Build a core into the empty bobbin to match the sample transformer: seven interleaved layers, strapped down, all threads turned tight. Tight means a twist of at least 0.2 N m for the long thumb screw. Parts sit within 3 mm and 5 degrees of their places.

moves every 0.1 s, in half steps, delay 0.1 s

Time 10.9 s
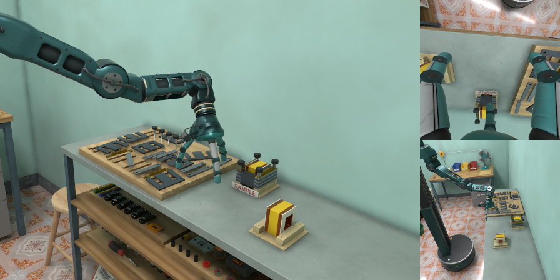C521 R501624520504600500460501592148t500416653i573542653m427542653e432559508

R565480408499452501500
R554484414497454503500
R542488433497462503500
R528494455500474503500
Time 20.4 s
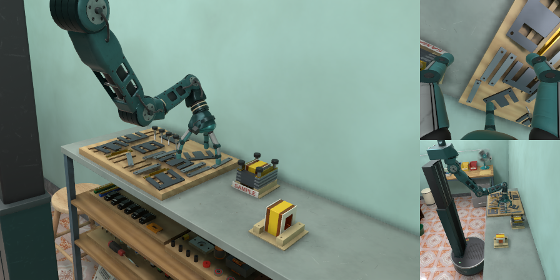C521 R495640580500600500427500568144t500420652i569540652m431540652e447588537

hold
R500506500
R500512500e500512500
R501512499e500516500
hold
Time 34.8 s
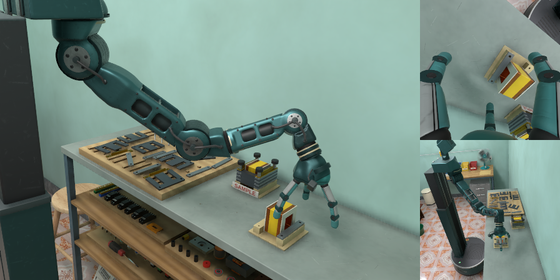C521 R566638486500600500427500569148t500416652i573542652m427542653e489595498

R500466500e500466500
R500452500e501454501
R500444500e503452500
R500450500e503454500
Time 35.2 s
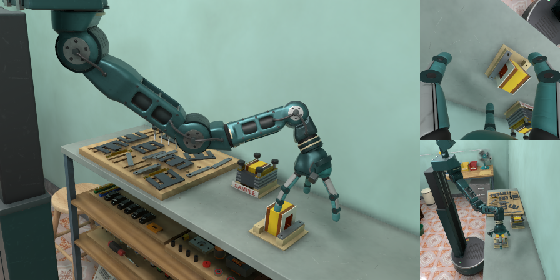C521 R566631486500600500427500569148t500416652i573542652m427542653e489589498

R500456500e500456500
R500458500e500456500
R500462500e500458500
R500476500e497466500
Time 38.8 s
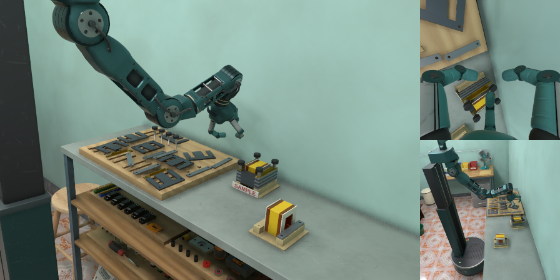C521 R521626596537586534592462495047t500468637i528516636m472516636e466586535

R412480560472534551500
R424458552470530541500
R435450543474526531500
R456456530482518519500
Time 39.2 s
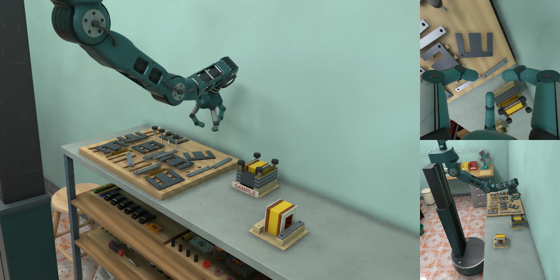C521 R502623608509599511597493475047t500468637i528516636m472516636e469572549

R472470518488512510500
R488484508
R497494503499502501500
hold
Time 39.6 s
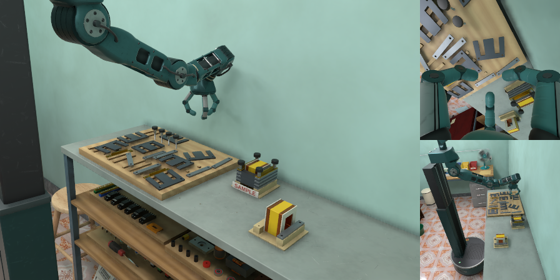C521 R494616613501600500594499466047t500468637i528516636m472516636e469564556

hold
hold
hold
R501504499
R501514499e500514500
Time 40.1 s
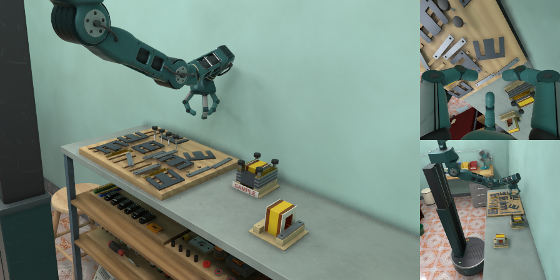C521 R494616613500600500594500466047t500468637i528516636m472516636e469563556

R500528500e500530500
R500542500e500540500
R500552500e500540500
R500546500e500538500
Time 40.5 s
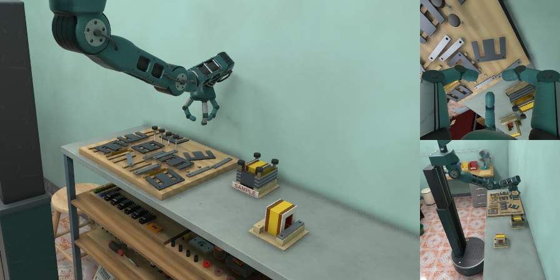C521 R495623613500600500594500466047t500468637i528516636m472516636e469569556

R500538500e500538500
R500536500e501538501
R500536500e501538501
R500536500e501538501
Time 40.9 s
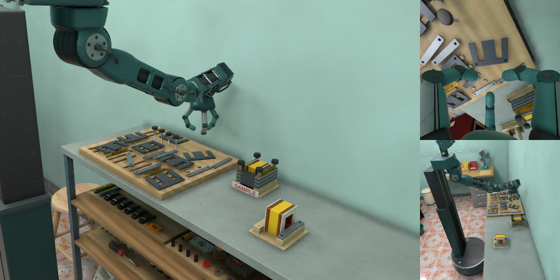C521 R495632613500600500594500466047t500468637i528516636m472516636e469577556

R500536500e500538500
R500540500e500538500
R500538500e500538500
R500536500e500538500
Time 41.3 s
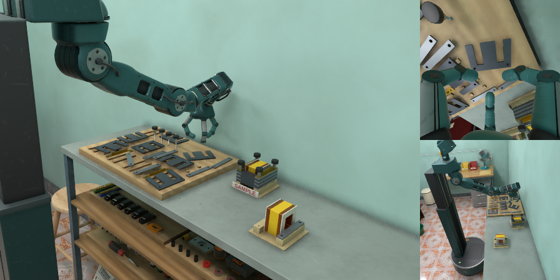C521 R495640613500600500594500466047t500468637i528516636m472516636e469585556

R500532500e501538501
R500522500e501534501
hold
hold
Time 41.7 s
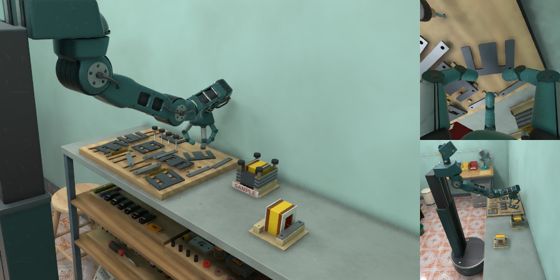C521 R495646613500600500594500466047t500468637i528516636m472516636e469593556

hold
hold
hold
R500502500
hold
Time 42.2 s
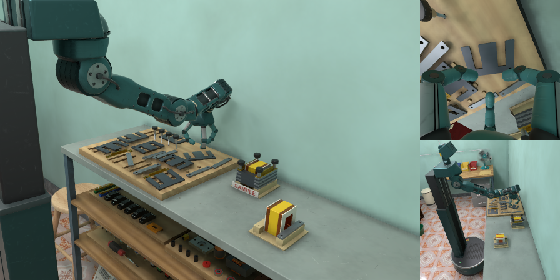C521 R495646613500600500594500466047t500468637i528516636m472516636e469593556

hold
hold
R500508500
R500516500
R500528500
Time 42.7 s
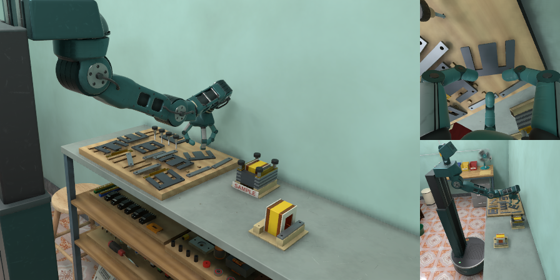C521 R495647613500600500594500466047t500468637i528516636m472516636e469593556

R500538500
R500542500
R500540500501500501500
R500532500
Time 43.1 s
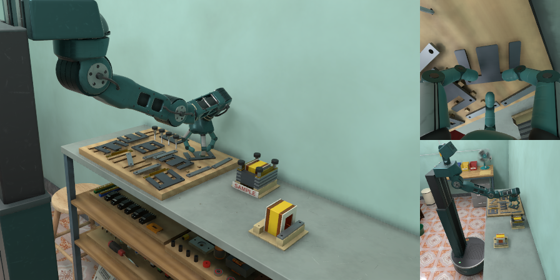C521 R494655613500600500594500466047t500468637i528516636m472516636e469593556

R500522500500500500500
R500512500
hold
R500504500
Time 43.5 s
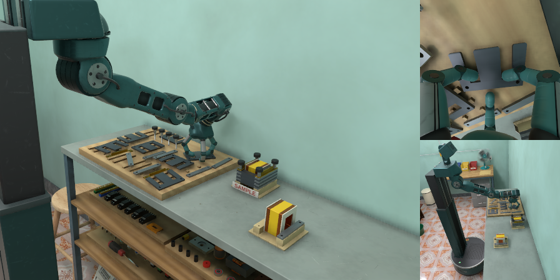C521 R494659613500600500594500466047t500468636i528516636m472516636e470592556

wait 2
Rt500501500i498499500m502499500
Rt500504500i496498500m504498500
hold
R500502500t500498501i496498501m504498500
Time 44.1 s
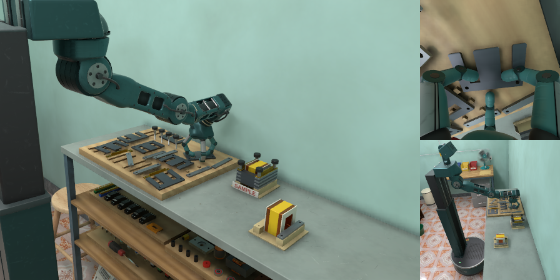C521 R495659613500600500594500466044t500470636i526515636m473515636e470592556

Ri501500500m504498500
Rm504498500
Rm504498500
Rm504498500
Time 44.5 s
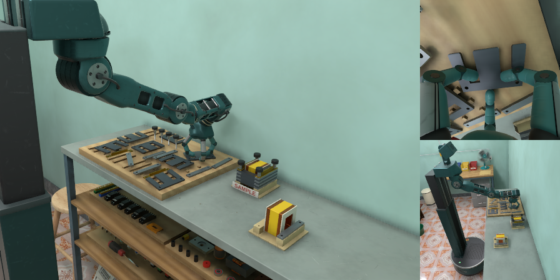C521 R495659613500600500594500466041t500469637i526515636m478513636e470592556

Rm504498500
Rt500502500i496498499m504498498
Rt500503499i495497498m504498497
Rm504498497
Rt500503498i495497498m504497497
Rt500504498m505497497
Ri494496497m506497497
Rt500505498i493496497
R499496501i492495496m507496496
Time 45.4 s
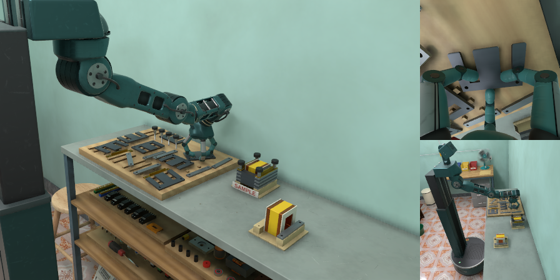C521 R495659613500600500594500466038t500469636i525515636m481511636e470592556

R499488501
R501476499t500506497i490494495m507496496
R504464496501504499500
R511460483504512498500t500508496i489494494m505497497
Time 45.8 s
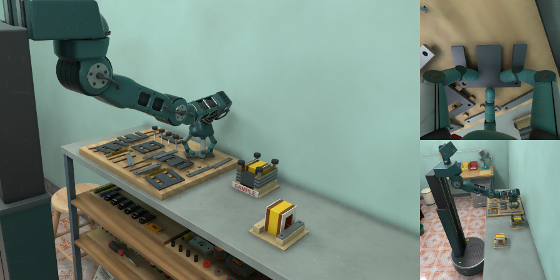C521 R495656613500600500594500466034t500469637i525514636m485509634e469593556

R519464468507520496500t500506497i490494494m507496495
R526472448508530494500t500507498i492496497m508495496
R529478434512538492500t500499504i504502506m497502505
R518488451508526494500t500502504i501501506m498501506
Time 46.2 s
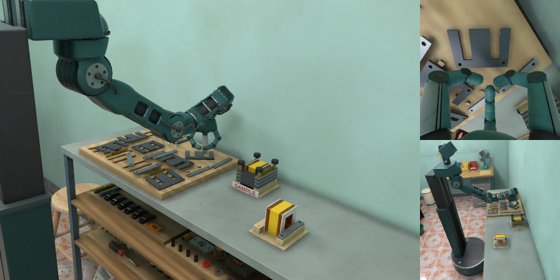C521 R499649605504600506586499450013t500479632i513507630m492504630e468604548

Rt500503503i501500505m499501505
R500500500500502500500t500506501i497498501m502499502
Rt500506500i496498500m504498500
Rt500505500i496498500m504498500
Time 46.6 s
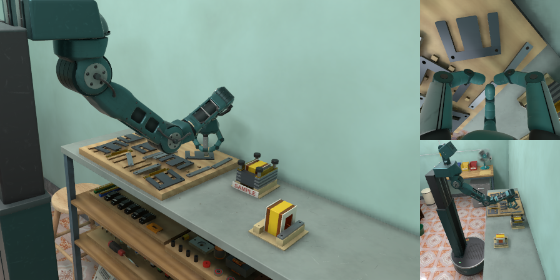C521 R501648601507599508582499443013t500483636i514508636m490506636e467610542

Rt500505500i496498500m504498500
Rt500504500i496498500m504498500
Rt500504500i496498500
Rt500505500i496498500m502499500
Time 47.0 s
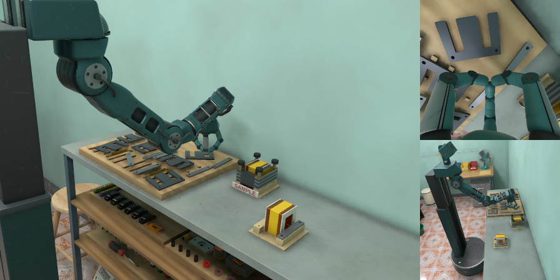C521 R501648600507599508582499443002t500488636i510506636m495503636e467610542

Rt500505500i495497500
Rt500505500
Rt500503498i496498497m504497497
Rt500503497i496498496
Rt500503497i496497496
Rm505497497
